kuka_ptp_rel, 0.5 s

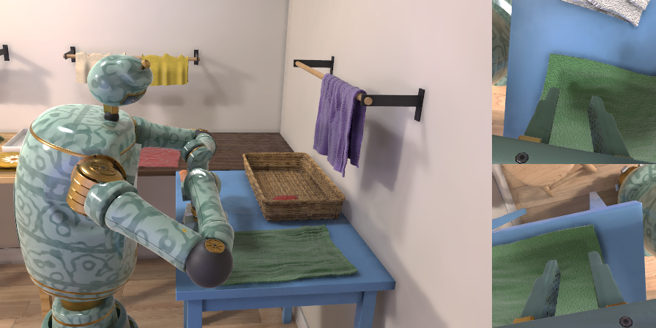R joints 82 43 -77 140 118 -126 48, 358 -146 74, 10 1 -99, -99 1 -10, 32. L joints 85 32 -81 136 118 -126 55, 357 97 74, 10 0 -99, 99 -1 10, 33. Torso joints 237. Base. Camera 263 -1225 715, 16 93 -33, 99 -15 4

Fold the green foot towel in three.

R: PTP_REL {A1 -1.47, A2 0.29, A3 -1.03, A4 0.72, A5 -0.45, A6 0.98, A7 0.25}
L: PTP_REL {A1 -1.25, A2 -0.21, A3 -1.20, A4 0.46, A5 -0.29, A6 1.14, A7 0.41}
